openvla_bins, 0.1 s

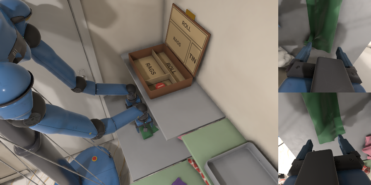R 38 238 1286, 12 63 77, 93 -35 14, 88. L -30 122 1391, 12 63 77, -93 35 -14, 85. Base. Camera 1196, -5 -65 -75

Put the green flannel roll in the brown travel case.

128 128 128 128 128 128 238 128 128 128 128 128 128 231 128 128 128
